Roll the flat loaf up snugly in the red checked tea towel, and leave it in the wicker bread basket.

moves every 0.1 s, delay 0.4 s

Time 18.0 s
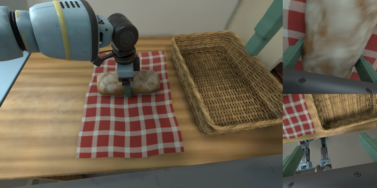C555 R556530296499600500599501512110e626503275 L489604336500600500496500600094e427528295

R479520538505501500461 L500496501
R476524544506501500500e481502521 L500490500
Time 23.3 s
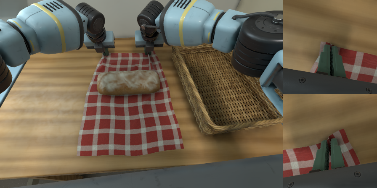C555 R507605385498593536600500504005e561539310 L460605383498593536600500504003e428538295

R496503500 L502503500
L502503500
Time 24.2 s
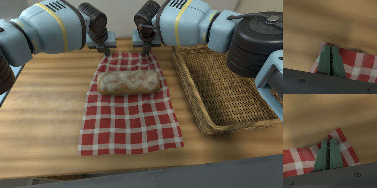C555 R505605385499593536600500504004e559539310 L462605383498593536600500504003e429538296

R501453474502500500500 L500453473502500500500
R501457470503500500500 L501457468503500500500
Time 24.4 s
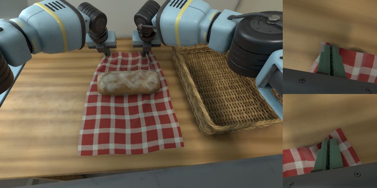C555 R506602383499593536600500504003e562536310 L462602381498593536600500504003e425534294

R501463464503500500500 L502463463503500500500e473467483
R501469459503500500500 L502469458503500500500
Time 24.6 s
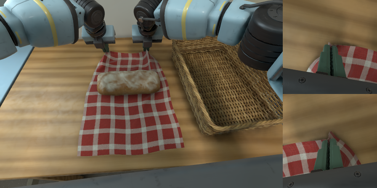C555 R505592379499593537600500504003e567529310 L462593377498593537600500504003e420526293

R502477454504500500500e520476492 L502478453503500500500
R502486451504500500500 L501487449503500500500
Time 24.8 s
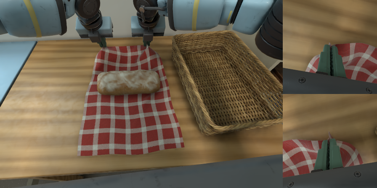C555 R506582373498592539600500504003e573523309 L462583371498592539600500504003e413519290

R501497450504500500500 L501497448503500500500
R501507450504500500500 L501507449503500500500
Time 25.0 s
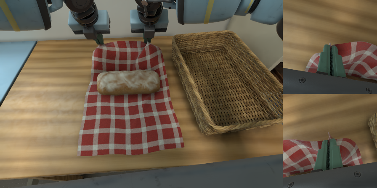C555 R506575365498591541600500504003e578518307 L463575363498591542600500504003e407513286

R501517453504501500500 L501518452504500501500e486499490
R501524458504501500500 L501526457504500501500e492503495
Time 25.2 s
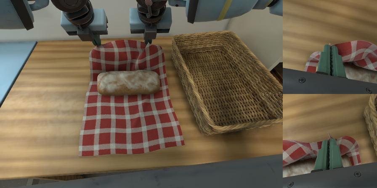C555 R506571355498590544600500504003e582513306 L463571352498590544600500504003e401509282

R501528467503500500500 L501529467503500500500e496509500
R500527478503500500500 L501528477503500500500e497512503
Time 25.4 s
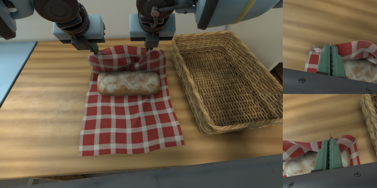C555 R507571344498588547600500504003e585512305 L464571341499588547600500504003e397509278

R500527484503500500500 L501528484503500500500e499514505
R500527487503500500500 L501528487503500500500e503516507
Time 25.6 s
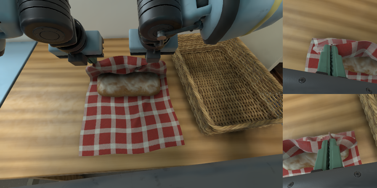C555 R507575334498587550600500504003e585513305 L464575331498587550600500504003e395509277

R500525489503500500500 L500526489503500500500
R500522490503500500500 L500523492503500500500
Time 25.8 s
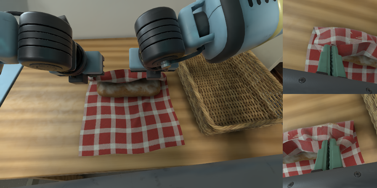C555 R508581327498585552600500504003e583515306 L464581324498585552600500504003e394511277

R500513494502500500500 L500514495
L500505498
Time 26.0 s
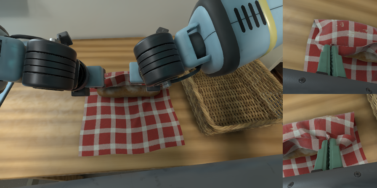C555 R508586324498584554600500504003e582518307 L464587321498584554600500504003e394514279

hold
hold
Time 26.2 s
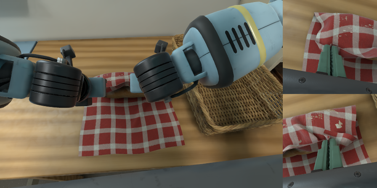C555 R508592321498583556600500504003e580521308 L464593319498583556600500504003e395518280

R500501500
R500501500500500500533 L500500500500500500534
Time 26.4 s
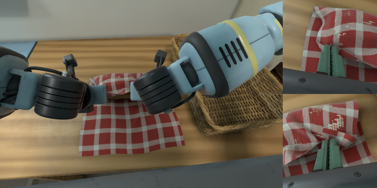C555 R508594321498582557600500503003e579522308 L464595318498582557600500504003e395519280

hold
hold
hold
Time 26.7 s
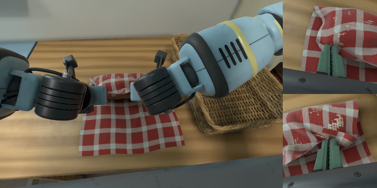C555 R508594321498582557600500503003e579522308 L464595318498582557600500504003e395519280

hold
hold
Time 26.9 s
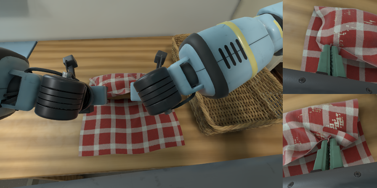C555 R508594321498582557600500503018e579522308 L464595318498582557600500504009e395519280

R500500498 L500500499
R501502489497500500500 L500502489497500500500
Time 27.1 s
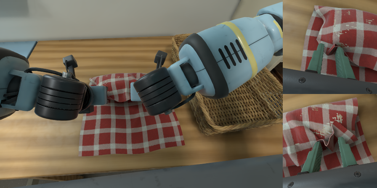C555 R508594321498582557600500503036e579522308 L464595318498582557600500504036e395519280

R501504479493500500500e499498500 L500504478493500500500e500501499
R504504472489500499500 L500504472488500500500e499496498
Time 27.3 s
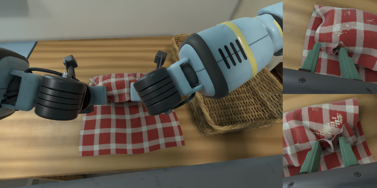C555 R508594321498582557600500503036e579522308 L464595318498582557600500504037e395519280

R507503470485500499500 L499504469485500499500e498494496
R509503470483500500500 L498502470484500499500e494494494
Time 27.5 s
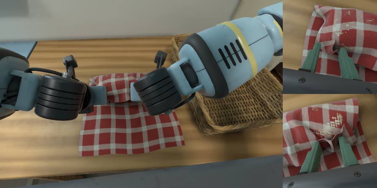C555 R508594320498582557600500503036e579522308 L464595317498582557600500504037e395519280

R511502471483500500500 L497502470483500500500e495496495
R511500471483500499500 L497500471483500500500e493497495
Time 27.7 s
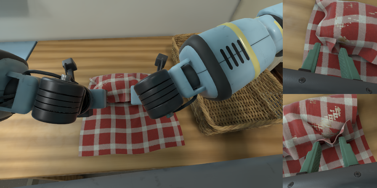C555 R508595314498586551600500503036e579522308 L464596312498586551600500504037e394519280

R511500471483499499500 L497500471483500499500e495498495
R511502471482499499500 L497501470482500499500
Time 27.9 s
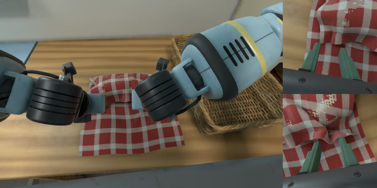C555 R510596308499591541600500503036e582522308 L464597305499591541600500504037e393518279

R511501471482500500500 L498500471482500499500
R511500471483501500500 L497500471483500499500
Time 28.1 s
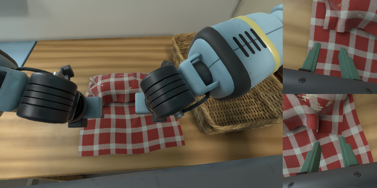C555 R513596301499596529600500503036e585522307 L463597298499596529600500504037e392517277

R511499472483500499500 L497499472483500500500
R510499476485500499500 L498499475485500500500
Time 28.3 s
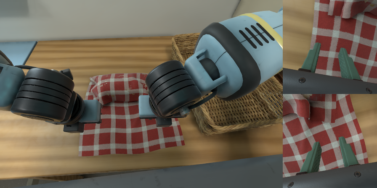C555 R515596295500599516600500504036e589524306 L463597292499599516600500504037e390517276

R508499481488500500500 L498499480488500500500
R504500489 L499499489493500500500
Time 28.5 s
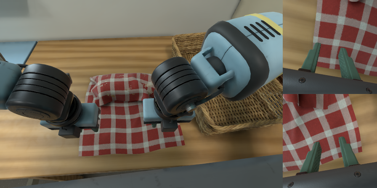C555 R517596289499600503600500504036e592526306 L462597286500600503600500504037e389518276

R501501496498500499500
hold
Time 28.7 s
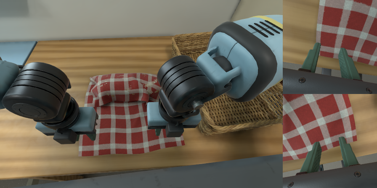C555 R520596283500600491600500504036e595528305 L462597280500600491600500504037e388519275

hold
R503505502505500501500e501497499 L502506499505500500500e504496502
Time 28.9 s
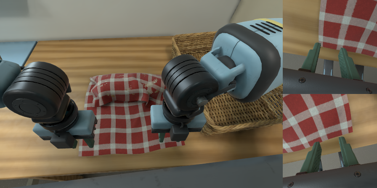C555 R521596279500599483600501504036e596529304 L461596276500599483600500504037e388520275

R506511504509500501500e502498499 L505511498509500500500e507497505
R507514504511500500500e501501500 L506513498511500500500
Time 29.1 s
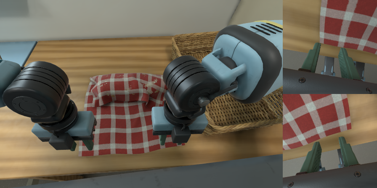C555 R521596279501598483600500504036e596529305 L461596276501598482600500504037e388520275

R507515504510500500500e500505500 L506514498510500501500
R504514503507500500500e500506501 L504512499507500500500
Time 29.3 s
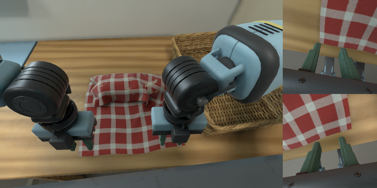C555 R521596279501599484600500504036e596528304 L461597276501599483600500504037e389519275

R502512502e499505501 L502511499503500500500
R501510500501500500500 L500510500
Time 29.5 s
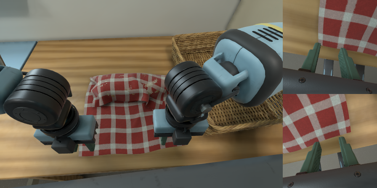C555 R523599280500600491600500504036e596529304 L463600275500600491600500504037e390519277

R500509500 L500509500501500500500
R500506500 L500506500
